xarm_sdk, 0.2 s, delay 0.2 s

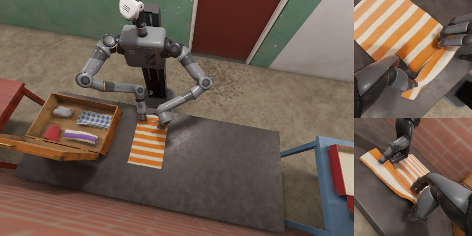R 415 6 783, 15 4 -99, 97 18 15, 61, tips 17 7 123, 27 85 124, 6 85 124, -16 85 121. L 446 149 789, -69 4 -72, -69 27 68, 0, tips 16 -40 124, 24 -51 125, 6 -52 126, -13 -48 121. Base. Camera 928 272 1999, -39 -1 -92, -8 100 3
right.set_servo_cartesian([414.7, 6.5, 782.8, 171.1, -0.4, 100.5])
right.set_gripper_position(541)
right.move_thumb(16.9, 7.3, 122.8)
right.move_index(27.0, 84.7, 124.4)
right.move_middle(5.6, 85.0, 124.3)
right.move_ring(-16.0, 85.1, 120.7)
left.set_servo_cartesian([446.3, 148.6, 788.6, 136.7, -9.0, -102.9])
left.set_gripper_position(0)
left.move_thumb(15.8, -40.2, 123.9)
left.move_index(23.8, -51.0, 125.1)
left.move_middle(5.6, -51.7, 125.7)
left.move_ring(-12.6, -47.7, 121.1)
base.move(0.0, 0.0, 0.0)

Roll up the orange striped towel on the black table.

right.set_servo_cartesian([409.5, 5.7, 783.3, 172.3, -0.7, 100.5])
right.set_gripper_position(535)
right.move_thumb(16.9, 8.2, 123.2)
right.move_index(26.8, 84.5, 124.4)
right.move_ring(-15.5, 85.1, 120.5)
left.set_servo_cartesian([446.2, 148.5, 788.5, 136.7, -9.0, -102.9])
left.move_thumb(23.6, -82.4, 99.2)
left.move_index(21.9, -24.5, 111.5)
left.move_middle(5.6, -36.2, 117.2)
left.move_ring(-13.0, -47.9, 121.1)
base.move(0.1, 0.0, 0.0)
